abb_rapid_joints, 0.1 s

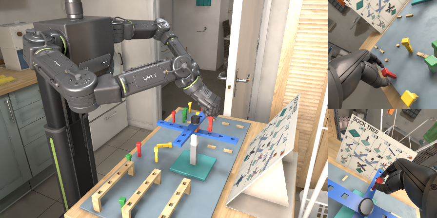R joints 74 26 -72 83 50 -66 64, 643 -43 1083, 0 26 -97, 100 -2 -1, 6, tips 13 26 104, 13 51 105, 6 38 53, -8 35 47, -18 35 43. L joints 82 77 -119 101 58 -19 31, 474 384 915, 0 0 -100, -96 27 0, 20, tips 12 -17 104, 13 -62 105, 5 -37 62, -8 -34 56, -18 -33 50. Torso joints 832. Base. Camera 860 -811 1476, -41 80 -43, 89 45 -2
T_ROB_R: MoveAbsJ [73.6,25.5,-72.5,82.8,50.1,-66.5,63.8], vmax, fine, tool0;
T_ROB_R: g_MoveTo 6.3;
T_ROB_R: Set_thumb [13.3,25.6,104.4];
T_ROB_R: Set_index [13.1,51.3,105.3];
T_ROB_R: Set_middle [5.6,37.8,52.8];
T_ROB_R: Set_ring [-8.0,35.4,47.4];
T_ROB_R: Set_little [-18.1,34.7,43.1];
T_ROB_L: MoveAbsJ [82.3,77.2,-119.2,101.0,57.5,-19.5,30.8], vmax, fine, tool0;
T_ROB_L: g_MoveTo 19.9;
T_ROB_L: Set_thumb [12.5,-16.8,104.2];
T_ROB_L: Set_index [12.9,-61.6,104.9];
T_ROB_L: Set_middle [5.2,-36.9,62.3];
T_ROB_L: Set_ring [-8.1,-33.8,55.8];
T_ROB_L: Set_little [-18.1,-32.8,49.7];
Set_torso [832.5];
Set_base [0.0,0.0,0.0];

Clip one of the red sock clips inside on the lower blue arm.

T_ROB_R: MoveAbsJ [73.1,25.4,-72.7,82.6,49.6,-65.9,63.9], vmax, fine, tool0;
T_ROB_R: g_MoveTo 0.0;
T_ROB_R: Set_thumb [13.7,37.8,100.5];
T_ROB_R: Set_index [15.4,38.8,101.2];
T_ROB_R: Set_middle [5.6,37.3,53.5];
T_ROB_R: Set_ring [-8.1,34.6,47.9];
T_ROB_R: Set_little [-17.9,34.7,43.1];
T_ROB_L: g_MoveTo 19.8;
T_ROB_L: Set_thumb [12.5,-17.5,104.5];
T_ROB_L: Set_index [12.9,-61.7,104.9];
T_ROB_L: Set_middle [5.2,-36.8,62.2];
T_ROB_L: Set_ring [-8.2,-33.9,55.2];
T_ROB_L: Set_little [-17.9,-32.8,49.4];
Set_base [0.0,0.1,0.0];
